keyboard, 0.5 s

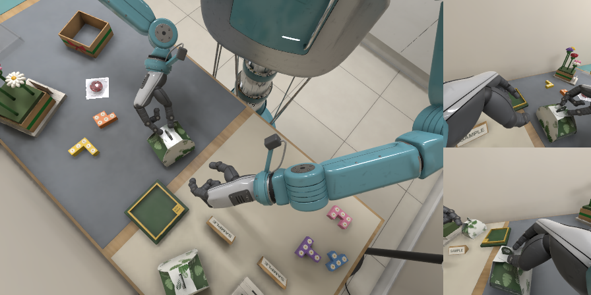R -96 612 258, 44 62 -65, -83 1 -56, 6, tips 14 32 124, 15 63 125, 6 44 74. L 7 550 121, -47 70 54, 76 0 65, 25, tips 15 -19 124, 15 -74 125, 7 -43 74. Base. Camera 705, 8 94 32, 100 -9 0

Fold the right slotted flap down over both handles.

R> a14 r37 w12 q1 z18 thumb 3 -8 1 index 1 8 0
